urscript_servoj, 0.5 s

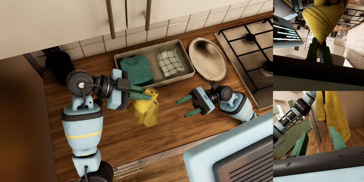R joints 84 19 -39 98 126 -50 -50, 496 45 1133, -15 97 18, 99 15 -2, 52. L joints 148 36 -77 49 -21 105 -56, 513 205 1335, -25 -87 -42, 96 -28 -1, 8. Torso joints 366. Base. Camera 265 316 1944, 40 -13 -91, -29 -96 1
servoj([1.4725, 0.3340, -0.6739, 1.7090, 2.1964, -0.8702, -0.8741]) # right
rq_move(136) # right
servoj([2.5831, 0.6203, -1.3453, 0.8474, -0.3661, 1.8360, -0.9693]) # left
rq_move(237) # left
set_torso([0.366])
set_base([0.000, 0.000, 0.0000])

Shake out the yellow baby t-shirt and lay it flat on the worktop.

servoj([1.5142, 0.3814, -0.7485, 1.7104, 2.2864, -0.8170, -0.9302]) # right
servoj([2.5806, 0.6218, -1.3452, 0.8498, -0.3661, 1.8347, -0.9719]) # left
rq_move(243) # left
set_torso([0.367])
set_base([0.000, 0.000, 0.0005])
